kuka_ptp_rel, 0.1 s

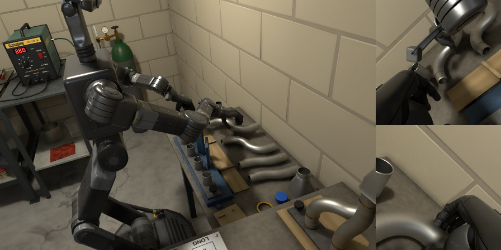R joints 55 -1 -86 58 6 -52 76, 576 92 53, 24 3 -97, 96 17 24, 31, tips 16 23 124, 21 69 125, 4 69 125, -12 73 121, -27 70 109. L joints 26 52 -56 131 17 -78 62, 362 184 125, 0 0 -100, -100 7 0, 26, tips 15 -18 124, 15 -75 125, 6 -43 75, -10 -40 66, -21 -39 60. Torso joints 369. Base. Camera 69 -1062 876, 19 82 -53, 94 -31 -13

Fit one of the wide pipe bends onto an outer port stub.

R: PTP_REL {A1 0.46, A2 2.21, A3 -1.05, A4 3.88, A5 -2.51, A6 0.09, A7 0.68}
R: GRIP(16.2)
L: PTP_REL {A1 0.03, A2 0.04, A3 0.04, A4 0.02, A5 0.08, A6 0.00, A7 -0.02}
L: GRIP(26.0)
